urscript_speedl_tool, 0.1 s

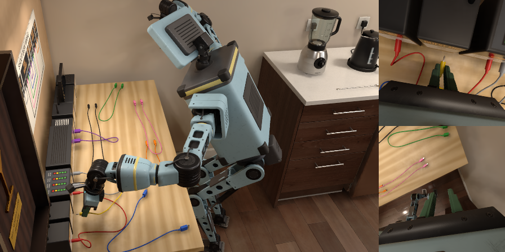R -107 862 1899, -14 99 0, 0 0 100, 31. L -343 1125 953, -33 94 -7, -21 0 98, 10. Base. Camera 1184, 3 59 80, 100 -5 0

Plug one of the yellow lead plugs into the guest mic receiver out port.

speedl(in_tool([0.000, 0.000, 0.000, 0.00, 0.00, 0.00]), a=5) # right
rq_move(184) # right
speedl(in_tool([0.009, -0.019, 0.014, 0.02, 0.00, -0.04]), a=5) # left
rq_move(255) # left
set_base([0.000, 0.000, 0.00])
